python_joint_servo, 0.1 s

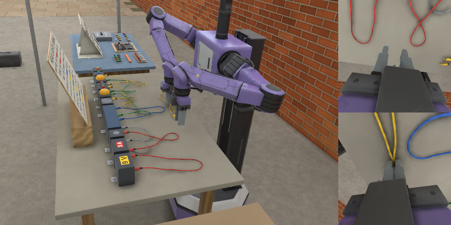R joints 120 18 52 132 -69 -60 27, 294 -51 827, 0 0 -100, 100 4 0, 6. L joints 129 94 59 131 -46 -120 80, 365 359 947, 0 0 -100, 3 -100 0, 30. Torso joints 704. Base. Camera 722 1394 1569, -25 -84 -47, -96 26 5
right.servo_j([2.088, 0.313, 0.900, 2.311, -1.209, -1.041, 0.465])
right.gripper.move(0.006)
left.servo_j([2.248, 1.642, 1.028, 2.279, -0.798, -2.101, 1.397])
left.gripper.move(0.030)
torso.move(0.704)
base.move(0.000, 0.000, 0.000)

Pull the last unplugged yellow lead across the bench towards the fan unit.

right.servo_j([2.076, 0.318, 0.869, 2.317, -1.255, -1.022, 0.469])
right.gripper.move(0.000)
left.servo_j([2.248, 1.643, 1.028, 2.279, -0.799, -2.102, 1.396])
